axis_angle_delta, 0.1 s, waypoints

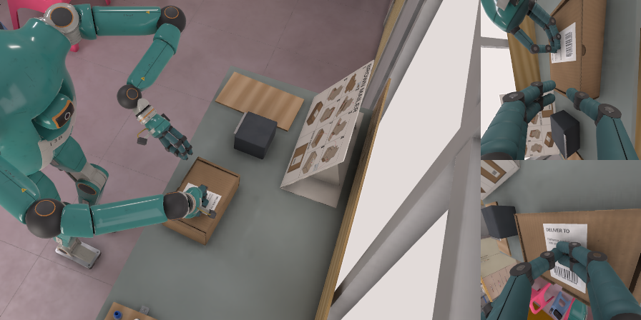R 632 -39 86, 7 57 -82, -5 -82 -57, 0, tips 0 -6 145, 12 1 145, -12 2 145. L 528 60 137, 82 -21 -53, -52 13 -85, 16, tips 0 17 145, 12 -16 147, -12 -16 147. Base. Camera 903 -637 1358, -14 52 -84, 93 36 6

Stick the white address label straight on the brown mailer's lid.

right position: 0.0 0.0 0.5; rotation: -0.67 0.74 0.02 0.1; gripper: 0.7; thumb: 0.0 -1.0 0.0; index: 0.0 1.3 0.2; middle: 0.0 1.5 0.2
left position: 0.1 1.1 0.5; gripper: 4.2; thumb: 0.0 1.5 0.1; index: 0.0 -1.5 0.0; middle: 0.0 -1.4 0.0
